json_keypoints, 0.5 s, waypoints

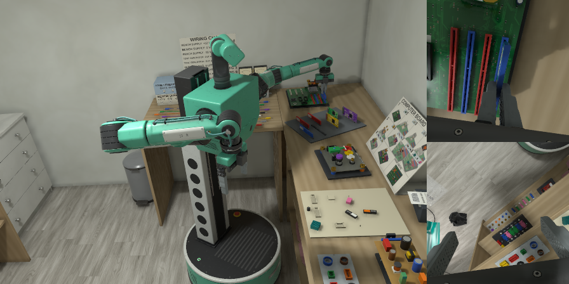R 382 -453 359, 0 0 -100, 0 100 0, 110. L 191 932 68, -1 0 -100, 86 51 -1, 6. Base. Camera 932 -1242 1085, -53 68 -51, 82 56 -11
{"right": {"points": [382.6, -452.7, 478.7, 382.3, -517.7, 358.7, 382.4, -387.7, 358.6]}, "left": {"points": [192.1, 931.5, 188.1, 202.3, 938.1, 68.0, 180.2, 925.1, 68.2]}, "base": [0.0, 0.0, 0.000]}

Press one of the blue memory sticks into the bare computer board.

{"right": {"points": [382.9, -452.8, 478.6, 382.6, -517.7, 358.5, 382.7, -387.7, 358.6]}, "left": {"points": [191.2, 931.9, 179.1, 199.5, 936.1, 59.1, 182.3, 925.9, 59.2]}, "base": [0.0, -0.1, 0.000]}
